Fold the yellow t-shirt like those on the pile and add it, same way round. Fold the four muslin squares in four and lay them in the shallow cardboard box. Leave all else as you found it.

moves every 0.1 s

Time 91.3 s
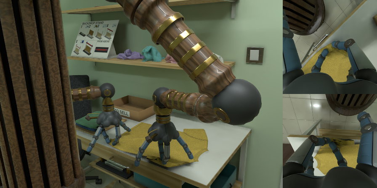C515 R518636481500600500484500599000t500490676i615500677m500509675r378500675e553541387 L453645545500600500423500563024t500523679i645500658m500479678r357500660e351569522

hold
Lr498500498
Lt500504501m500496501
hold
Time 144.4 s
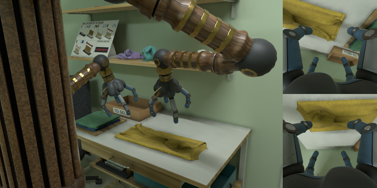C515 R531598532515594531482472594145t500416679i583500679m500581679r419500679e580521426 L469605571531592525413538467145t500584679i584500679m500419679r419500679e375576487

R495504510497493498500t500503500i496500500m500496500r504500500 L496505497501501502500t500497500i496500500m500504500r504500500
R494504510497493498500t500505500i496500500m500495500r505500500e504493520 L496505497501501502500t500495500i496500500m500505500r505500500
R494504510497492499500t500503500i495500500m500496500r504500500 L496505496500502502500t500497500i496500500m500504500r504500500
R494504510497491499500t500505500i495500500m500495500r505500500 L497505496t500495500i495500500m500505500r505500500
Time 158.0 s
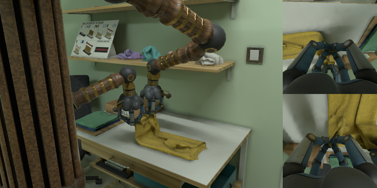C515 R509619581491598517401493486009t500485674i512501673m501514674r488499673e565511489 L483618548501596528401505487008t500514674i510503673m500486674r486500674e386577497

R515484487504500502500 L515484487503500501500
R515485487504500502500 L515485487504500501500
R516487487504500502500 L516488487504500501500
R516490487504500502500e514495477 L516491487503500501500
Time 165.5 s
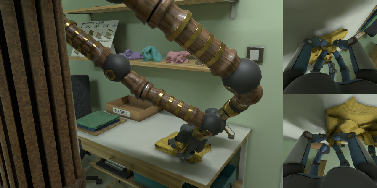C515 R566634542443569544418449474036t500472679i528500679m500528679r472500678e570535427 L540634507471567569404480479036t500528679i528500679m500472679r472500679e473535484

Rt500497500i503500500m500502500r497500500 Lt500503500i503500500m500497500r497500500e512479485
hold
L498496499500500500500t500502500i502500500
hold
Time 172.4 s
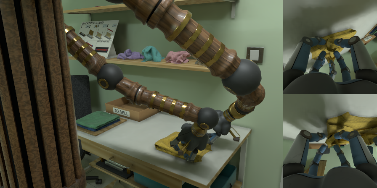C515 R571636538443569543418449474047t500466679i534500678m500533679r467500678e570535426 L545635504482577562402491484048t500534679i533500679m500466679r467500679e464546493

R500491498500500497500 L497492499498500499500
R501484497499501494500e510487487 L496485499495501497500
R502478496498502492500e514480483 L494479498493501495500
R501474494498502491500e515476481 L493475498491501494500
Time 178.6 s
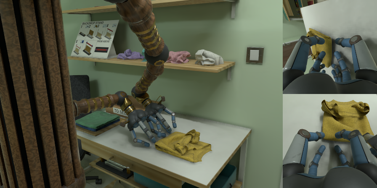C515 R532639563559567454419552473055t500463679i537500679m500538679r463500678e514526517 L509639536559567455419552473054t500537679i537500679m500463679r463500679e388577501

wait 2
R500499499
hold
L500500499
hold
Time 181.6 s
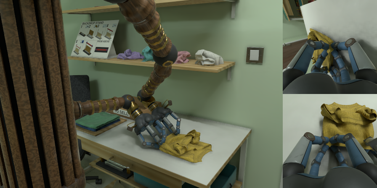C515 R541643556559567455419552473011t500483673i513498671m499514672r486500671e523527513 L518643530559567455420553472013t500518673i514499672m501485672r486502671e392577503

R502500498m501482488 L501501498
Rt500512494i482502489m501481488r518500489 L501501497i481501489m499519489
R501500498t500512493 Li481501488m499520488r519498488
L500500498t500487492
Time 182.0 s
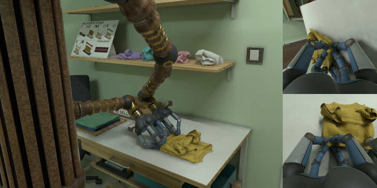C515 R541643556559567455419552473011t500484674i513498672m499514672r486500672e523527512 L519643530559567455420553472013t500518674i514499672m501485673r486502672e392577504

Rt500513492i481502488m501480487r519500488 Lt500486492i480501487r520498488
hold
L500500499
Lm499521487r520498487
Rm501479487 Li479501487
hold
Rr520500488 Lt500485491
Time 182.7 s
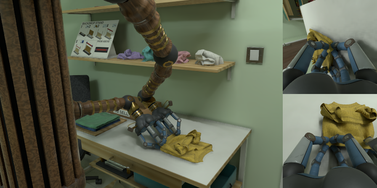C515 R541643556559567455419552473011t500484674i513498672m499514673r486500672e523527512 L519643530559567455420553472013t500518674i514499673m501485673r486502673e392577504

Li479501486m499522486r521498487
Ri480502487
Rt500514492 Lr521498486
hold
Rm501479486
Rm501478486r521500487
hold
Rt500514491i479502486
Rt500515491m501478485r521500486 Li478501486
hold
hold
Rm501477485
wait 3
R501500499
hold
R500499499
hold
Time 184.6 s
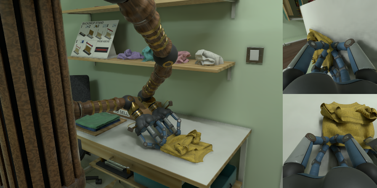C515 R541643556559567455419552473011t500484675i513498673m499514674r486500673e523527512 L519643530559567455420553472013t500517675i514499673m501485674r486502673e392577504

hold
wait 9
R501494498501500501500 L500494498501500501500
R502488498 L501488496502500502500
R504482497502499502500 L503482494502500502500
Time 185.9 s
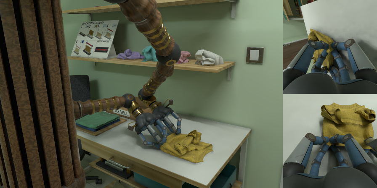C515 R542641556558568455419552473011t500484675i513498673m499514674r486500673e527525512 L519641529558568456419552473013t500517675i514499673m501485674r486502673e392577503

R505478496503499503500 L503479493502500503500
R506476495503500503500 L504477493503500504500
R506476495503500503500e529481492 L505477493503500504500
R507476495503500503500r522500486 L505477492503500504500
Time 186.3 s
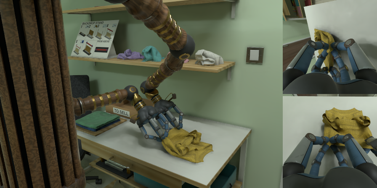C515 R544632554555573460417549475011t500484675i513498673m499514674r486500673e542517508 L521631527555573459416548475013t500517675i514499673m501485674r486502673e392577503

R507476494504500503500 L505477492504500504500
R508477494505500504500 L506477491505500504500r522498486
R509478493506499505500i478502486 L507478490506500504500
R510478491506499505500 L509478489506500505500
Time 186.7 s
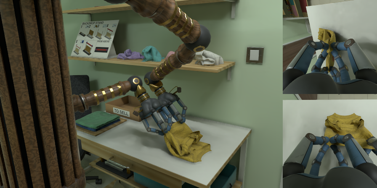C515 R547622552551579466414546478011t500484675i513498673m499515674r486500673e556510500 L524622524550579465413545478013t500517675i513499673m501485674r486502674e395577505

R511478490506500504500e528482479 L509479489506500505500r522498485
R511478491506500504500t500515490 L509479489506499505500
R511478491506499505500m501476484 L509479488506499505500
R511478491506499505500 L509479489506500505500
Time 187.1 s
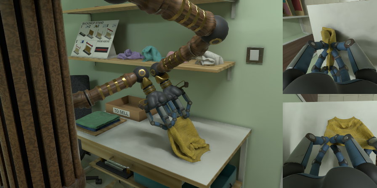C515 R552613548545585474411541481011t500484675i513498673m499515674r486501674e569502489 L528613520544586473410540480013t500517675i513499673m501485674r486502674e401577508

R511478491506499504500t500515491 L509478489506500505500
R510478492506499504500 L509478490506499505500
R509478493506499504500 L508479490506500504500t500484491
R508478493506499505500e517484474 L507478490506500504500
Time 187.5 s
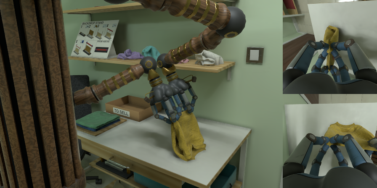C515 R556604544540590483409537483011t500485675i513499673m499515674r486501674e579496477 L533604517538591481408535483013t500517675i513499673m501485674r486502674e409575512

R507477494507499505500t500515490 L506477491506499505500
R506476494507499505500 L506477492507499505500t500484490m499523485r523498485
R506476494507499505500r523499484 L505477492508499505500i478501486
R506477495507499505500 L505476491508499505500
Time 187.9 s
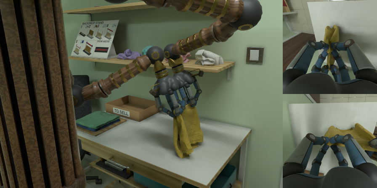C515 R559594542532594493406531485011t500485675i513499673m499515675r486501674e586489464 L536594514531595492406530485013t500517675i513499673m501485674r486502674e419571516

R506476496507499505500 L505476492508499505500i478501485m499524485r523498484
R505475496508499505500 L504476493508500505500
R504476496508499505500i478501485 L503476493508500504500
R503478497507499504500e507489473 L503478493507499504500t500483490r524498484
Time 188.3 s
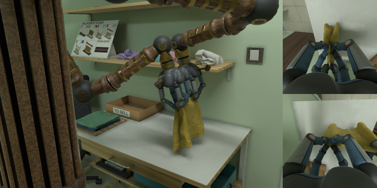C515 R561584540525597504404525487011t500485675i513499673m499515675r486501674e591485450 L539584512524597504404525487012t500517675i513498673m500485674r486502674e431567519

R503481498505500504500 L504480494506499504500e526484518
R502486499504500503500 L505482493504500502500e524480537
R501491500503499502500 L502488497502500501500t500483489i477502485m500524484e519477549
R500494501502499501500 L496497501502500502500e512480544
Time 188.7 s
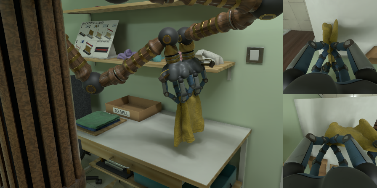C515 R562578539520598510403521487011t500485675i513499673m499515675r486501674e593481442 L541577509521597511403522488012t500517676i513498673m500485674r485502675e440559532

L494501502e505488524
L496500500r525498483
hold
R499499500
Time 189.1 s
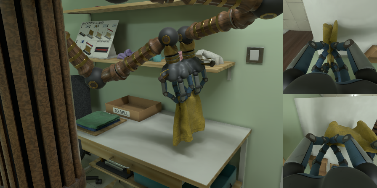C515 R562578539519598511403521487011t500485675i513499673m499515675r486501674e593481442 L540578511520597512403521488012t500517676i513498673m500485674r486502675e441556539

hold
hold
hold
hold
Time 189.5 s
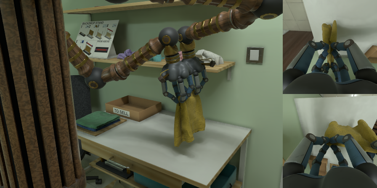C515 R562578539519598511403520487011t500485675i513499673m499515675r486501674e593481442 L540578510520597512403521488012t500517676i513498673m500485674r486502675e441556539

hold
hold
hold
hold
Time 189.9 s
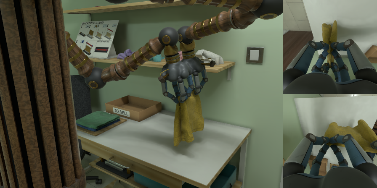C515 R562578539519598511403520487011t500485675i513499673m499515675r486501674e593481442 L540578510520597512403521488012t500517676i513498673m500485674r486502675e441556539

hold
hold
hold
hold
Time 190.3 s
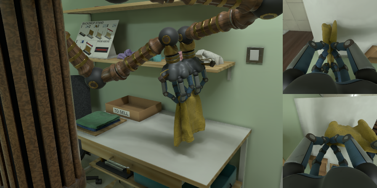C515 R562578539519598511403520487011t500485675i513499673m499515675r486501674e593481442 L540578510520597512403521488012t500517676i513498673m500485674r486502675e441556539

hold
hold
hold
hold
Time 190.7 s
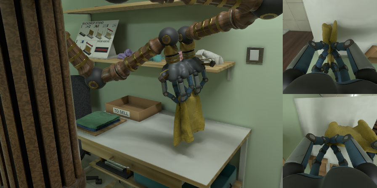C515 R562578539519598511403520487011t500485675i513499673m499515675r486501674e593481442 L540578510520597512403521488012t500517676i513498673m500485674r486502675e441556539

hold
hold
hold
R495497503501501500500 L493497502501501500500e500498507
R491494506503503500500 L488494506502503501500e499494516
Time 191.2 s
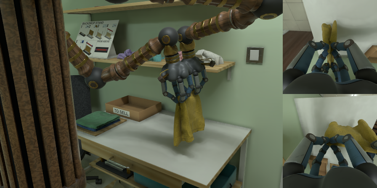C515 R562578539519598511403520488011t500485675i513499673m499515675r486501674e593481442 L539578511520597512403521489012t500517676i513498673m500485674r486502675e440556540

R487491509504504501500 L484491511502504501500e499486532
R484490511504504501500 L480489514503505501500e498480542
R482490512504505501500 L477489516504505502500e496478542
R482489512505505501500 L477489516503505502500e496478538
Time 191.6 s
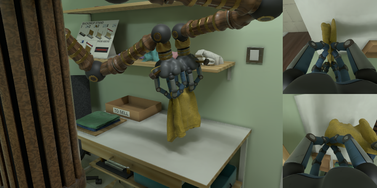C515 R555574543518597515402519496011t500485675i513499673m499515675r486501674e592483444 L532574517519597516402520496012t500517676i513498673m500485674r486502675e438549555

R482490512505505501500 L478490515503505502500e495479535
R482491511505505501500 L478491515504505502500e494480531
R482492511505505501500 L478492515504505503500e492482528
R483493512505505501500 L478493516503505503500e490483526
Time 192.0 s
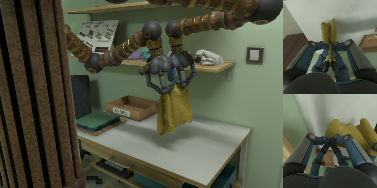C515 R548570548518596521402517505011t500485675i513499673m499515675r486501674e591485448 L522570524518596520402518505012t500517676i513498673m500485674r486502675e434541570

R483495512504506501500 L478494516503505502500e488482527
R482496512504506501500 L478495516503506502500e487479529
R482496512504506500500r522499485 L477495516503506502500e486476530
R483496512503506500500 L478495517503506501500e484473530
